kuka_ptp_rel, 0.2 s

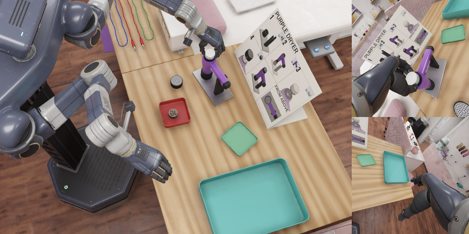R joints -60 94 53 106 -77 -98 -41, 473 -136 390, 0 0 -100, 100 0 0, 96, tips 15 -12 123, 21 106 124, 4 106 125, -13 107 122, -28 104 102. L joints 84 88 -94 94 74 -51 23, 497 443 192, 0 0 -100, -99 -14 0, 36, tips 16 -21 124, 21 -73 126, 3 -73 125, -12 -67 122, -28 -69 109. Torso joints 627. Base. Camera 643 -412 1450, -13 39 -91, 94 34 1

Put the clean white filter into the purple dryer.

L: PTP_REL {A1 0.07, A2 -0.70, A3 -0.57, A4 0.23, A5 -1.01, A6 0.43, A7 0.45}
L: GRIP(21.7)
L: SET_thumb({thumb_x 0.0, thumb_y 2.5, thumb_z 0.0})
L: SET_index({index_x 0.2, index_y -1.4, index_z -0.4})
